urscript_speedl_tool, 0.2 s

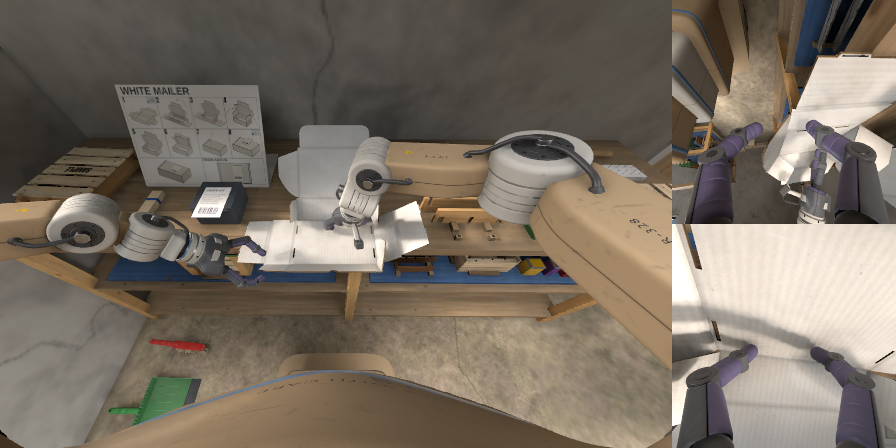R 28 515 395, -8 91 40, -98 -1 -18, 61, tips 0 -39 146, 0 39 146. L -188 505 262, 61 78 17, -13 -11 98, 50, tips 0 34 146, 0 -33 147. Base. Head 0 52. Camera 534, 0 79 61, 100 0 0

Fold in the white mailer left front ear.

speedl(in_tool([0.000, 0.000, 0.000, 0.00, 0.00, 0.00]), a=5) # right
rq_move(111) # right
set_thumb([0.000, 0.000, 0.000]) # right
set_index([0.000, 0.000, 0.000]) # right
speedl(in_tool([-0.068, 0.099, -0.008, -0.05, -0.43, -0.02]), a=5) # left
rq_move(154) # left
set_thumb([0.000, 0.000, 0.000]) # left
set_index([0.000, 0.000, 0.000]) # left
set_base([0.000, 0.000, 0.00])
set_head([0.00, 0.00])
